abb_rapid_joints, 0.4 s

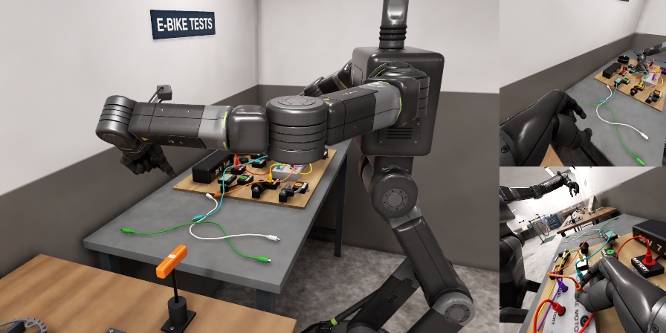R joints 46 62 -82 43 151 -101 -69, 285 -431 894, -66 53 -53, 61 79 4, 0, tips 16 37 124, 17 58 125, 7 45 62, -10 43 56, -22 42 51. L joints 87 51 -86 60 135 -78 -29, 522 277 1113, -41 -40 -82, -71 71 0, 10, tips 15 -29 124, 15 -65 126, 6 -44 74, -10 -40 65, -22 -39 59. Torso joints 388. Base. Camera 238 1059 1421, 11 -93 -35, -99 -11 -2
T_ROB_R: MoveAbsJ [46.4,62.1,-81.6,43.1,150.9,-100.7,-68.9], vmax, fine, tool0;
T_ROB_R: g_MoveTo 0.0;
T_ROB_R: Set_thumb [15.6,36.5,123.6];
T_ROB_R: Set_index [16.5,57.7,124.5];
T_ROB_R: Set_middle [6.8,45.3,62.4];
T_ROB_R: Set_ring [-10.0,43.1,55.8];
T_ROB_R: Set_little [-21.8,42.0,50.8];
T_ROB_L: MoveAbsJ [87.3,50.8,-85.7,59.5,135.1,-78.4,-29.0], vmax, fine, tool0;
T_ROB_L: g_MoveTo 10.5;
T_ROB_L: Set_thumb [14.6,-28.6,123.9];
T_ROB_L: Set_index [15.3,-64.5,125.6];
T_ROB_L: Set_middle [6.4,-43.6,74.2];
T_ROB_L: Set_ring [-9.8,-40.3,65.5];
T_ROB_L: Set_little [-21.6,-38.7,59.1];
Set_torso [388.1];
Set_base [0.0,0.0,0.0];

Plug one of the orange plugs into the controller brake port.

T_ROB_R: MoveAbsJ [45.8,60.8,-81.5,40.9,150.6,-101.2,-70.0], vmax, fine, tool0;
T_ROB_R: Set_thumb [17.3,63.9,110.8];
T_ROB_R: Set_index [21.3,30.7,110.6];
T_ROB_R: Set_middle [6.8,44.5,63.2];
T_ROB_R: Set_ring [-10.2,43.3,55.7];
T_ROB_R: Set_little [-21.4,41.8,51.2];
T_ROB_L: MoveAbsJ [87.4,50.8,-85.7,59.5,135.1,-78.4,-29.0], vmax, fine, tool0;
T_ROB_L: g_MoveTo 10.1;
T_ROB_L: Set_thumb [14.7,-28.5,123.9];
T_ROB_L: Set_index [15.8,-64.4,125.4];
T_ROB_L: Set_middle [6.4,-43.7,73.7];
T_ROB_L: Set_ring [-9.8,-40.3,65.1];
T_ROB_L: Set_little [-21.4,-38.8,59.2];
